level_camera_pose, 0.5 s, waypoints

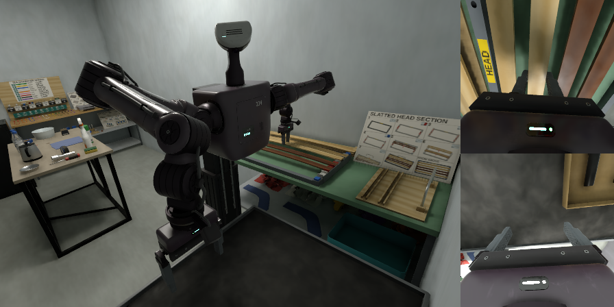R -106 399 342, 0 100 0, -73 0 -69, 110. L 319 571 1412, 0 100 0, -72 0 -69, 38. Base. Camera 1441, -4 40 91, 100 9 0
R474600335500600500427500431110 L580643603500600500428500431038 B500500500

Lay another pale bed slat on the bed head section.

L580645603500600500428500431000
